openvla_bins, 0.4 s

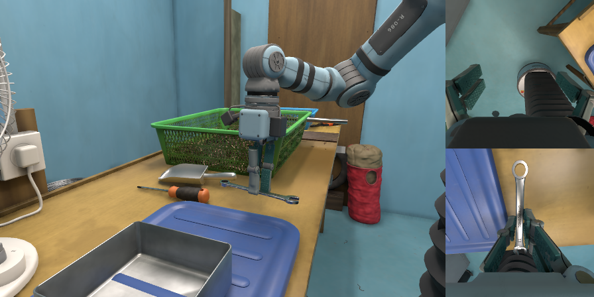R 68 70 550, -3 98 19, 55 -14 82, 13. L 63 94 -93, 1 97 24, -35 -22 91, 120. Camera 269, -1 -97 -24

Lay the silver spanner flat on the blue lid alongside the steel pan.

108 134 99 127 117 125 1 128 128 128 128 128 128 255
